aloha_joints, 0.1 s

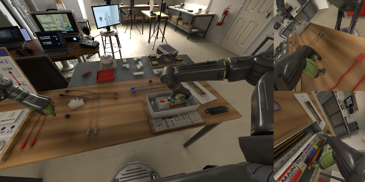R joints 105 44 -123 106 81 -102 131, 411 -314 89, -30 -2 -95, 21 -98 -4, 91, tips 18 7 126, 26 138 103, 6 89 125, -10 40 66, -21 39 60. L joints 59 57 -50 58 104 -104 -105, 456 430 75, 0 1 -100, 25 97 1, 28, tips 15 -17 124, 15 -77 125, 6 -44 74, -10 -40 66, -21 -39 60. Torso joints 442. Camera 101 -10 561, 68 -11 -73, -16 -99 0
[1.035, 0.996, -0.870, 1.009, 1.820, -1.811, -1.829, 0.30, 0.015, -0.017, 0.124, 0.015, -0.077, 0.125, 0.006, -0.044, 0.074, -0.010, -0.040, 0.066, -0.021, -0.039, 0.060, 1.837, 0.775, -2.145, 1.856, 1.422, -1.773, 2.289, 0.95, 0.018, 0.007, 0.126, 0.026, 0.138, 0.103, 0.006, 0.089, 0.125, -0.010, 0.040, 0.066, -0.021, 0.039, 0.060, 0.442]

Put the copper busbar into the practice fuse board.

[1.029, 1.002, -0.868, 1.014, 1.824, -1.809, -1.832, 0.30, 0.015, -0.017, 0.124, 0.015, -0.077, 0.125, 0.006, -0.044, 0.075, -0.010, -0.041, 0.066, -0.021, -0.039, 0.060, 1.935, 0.818, -2.141, 1.864, 1.446, -1.811, 2.221, 1.00, 0.016, -0.001, 0.125, 0.025, 0.134, 0.107, 0.005, 0.092, 0.125, -0.010, 0.040, 0.066, -0.021, 0.039, 0.060, 0.443]
